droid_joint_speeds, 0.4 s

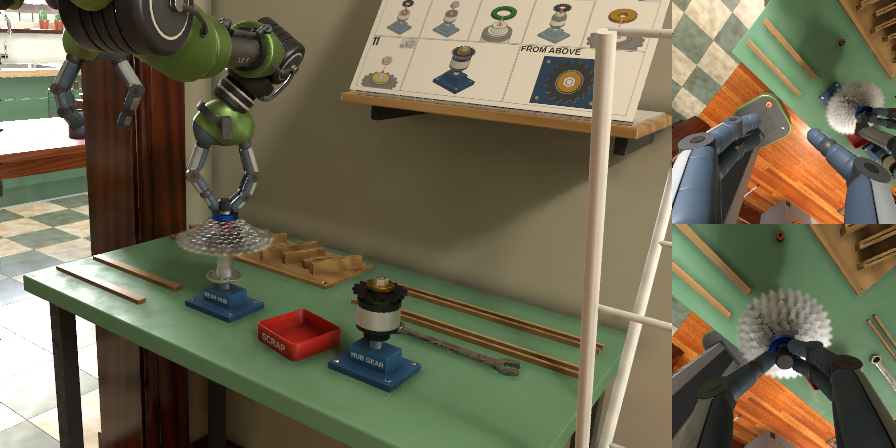R joints -34 39 49 34 -109 61, 521 143 170, 1 0 -100, 93 -38 1, 14, tips 0 -17 146, 12 13 147, -12 15 147. L joints 17 -15 140 30 -96 140, 373 254 285, 0 1 -100, 83 -56 0, 50, tips 0 34 145, 12 -33 147, -12 -33 146. Torso joints 823. Base. Camera 50 -757 435, 58 76 -28, 80 -60 5

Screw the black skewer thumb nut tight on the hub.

[0.06, -0.22, 0.40, 0.30, 0.33, 0.85, 1.00, 0.000, 0.024, -0.012, 0.000, -0.018, -0.010, 0.000, -0.019, -0.009, 0.00, 0.00, 0.01, 0.00, 0.00, 0.00, 0.60, 0.000, 0.000, 0.000, 0.000, 0.000, 0.000, 0.000, 0.000, 0.000, 0.000, 0.000, 0.000, 0.000]
